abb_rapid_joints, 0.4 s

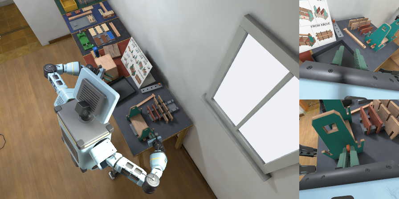R joints 101 76 -117 114 -40 29 -83, 396 -245 135, 20 78 -59, 97 -25 1, 8. L joints 60 98 -66 117 -26 27 -81, 421 366 238, 56 -68 -47, -77 -64 0, 30. Torso joints 486. Base. Camera 32 -696 1791, 30 38 -87, 78 -62 0
T_ROB_R: MoveAbsJ [100.8,75.6,-117.1,114.2,-39.9,29.1,-83.3], vmax, fine, tool0;
T_ROB_R: g_MoveTo 7.7;
T_ROB_L: MoveAbsJ [60.5,97.5,-66.4,117.1,-26.1,27.0,-80.7], vmax, fine, tool0;
T_ROB_L: g_MoveTo 30.0;
Set_torso [486.1];
Set_base [0.0,0.0,0.0];

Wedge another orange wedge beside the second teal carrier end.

T_ROB_R: MoveAbsJ [93.0,74.8,-117.6,117.0,-37.2,25.2,-93.2], vmax, fine, tool0;
T_ROB_R: g_MoveTo 0.0;
T_ROB_L: MoveAbsJ [60.4,97.4,-66.5,117.0,-26.2,27.0,-80.7], vmax, fine, tool0;
Set_base [0.1,0.1,0.0];
